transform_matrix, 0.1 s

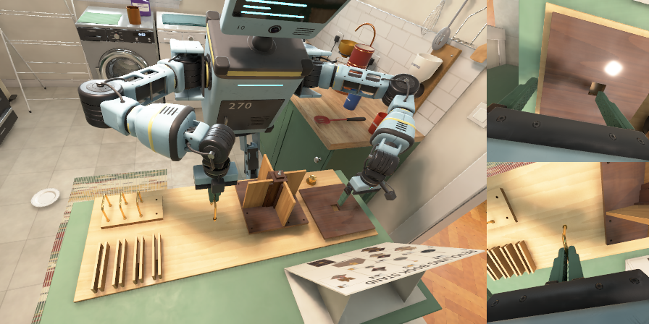R 479 -217 189, -1 0 -100, 0 100 0, 5. L 497 328 72, 0 0 -100, -1 -100 0, 104. Base. Camera 880 -309 749, -66 27 -70, 25 96 13
right matrix: -1.000 0.000 -0.008 0.479 0.000 1.000 -0.001 -0.217 0.008 -0.001 -1.000 0.189; gripper: 0.005
left matrix: 1.000 -0.006 0.000 0.497 -0.006 -1.000 0.000 0.328 0.000 0.000 -1.000 0.072; gripper: 0.104
base: 0.000 0.000 0.000

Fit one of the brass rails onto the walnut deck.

right matrix: -1.000 0.000 -0.003 0.491 0.000 1.000 0.001 -0.166 0.003 0.001 -1.000 0.188; gripper: 0.000
left matrix: 1.000 -0.006 0.001 0.497 -0.006 -1.000 -0.001 0.329 0.001 0.001 -1.000 0.072
